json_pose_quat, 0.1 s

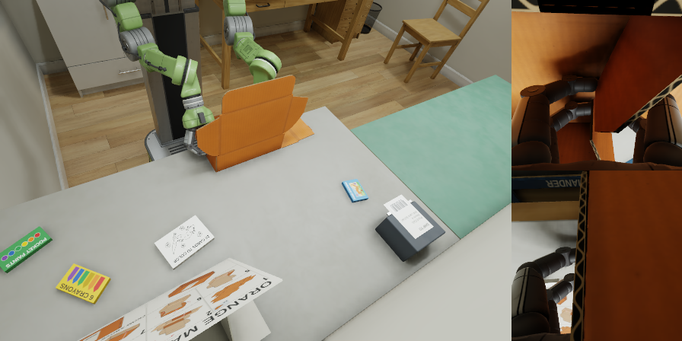R 600 -128 867, 61 -1 -79, 1 100 0, 13, tips 18 -12 129, 18 17 128, -18 11 129, -18 -11 129. L 595 87 849, 20 1 -98, 1 100 1, 0, tips 19 9 125, 18 -6 125, -18 -9 129, -18 10 129. Base. Camera 1149 -364 1554, -48 39 -78, 51 86 11
{"right": {"position": [0.600, -0.128, 0.867], "rotation": [0.322, 0.008, 0.947, 0.000], "gripper": 0.013, "thumb": [0.018, -0.012, 0.129], "index": [0.018, 0.017, 0.128], "middle": [-0.018, 0.011, 0.129], "ring": [-0.018, -0.011, 0.129]}, "left": {"position": [0.595, 0.087, 0.849], "rotation": [0.100, 0.004, 0.995, 0.004], "gripper": 0.000, "thumb": [0.019, 0.009, 0.125], "index": [0.018, -0.006, 0.125], "middle": [-0.018, -0.009, 0.129], "ring": [-0.018, 0.010, 0.129]}, "base": [0.000, 0.000, 0.000]}

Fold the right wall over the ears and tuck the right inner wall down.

{"right": {"position": [0.601, -0.129, 0.863], "rotation": [0.333, 0.008, 0.943, -0.002], "gripper": 0.014, "middle": [-0.018, 0.010, 0.128], "ring": [-0.018, -0.009, 0.128]}, "left": {"position": [0.592, 0.086, 0.835], "rotation": [0.099, 0.004, 0.995, 0.003], "thumb": [0.019, 0.007, 0.127], "index": [0.018, -0.003, 0.125], "middle": [-0.018, -0.002, 0.126], "ring": [-0.018, 0.001, 0.124]}}
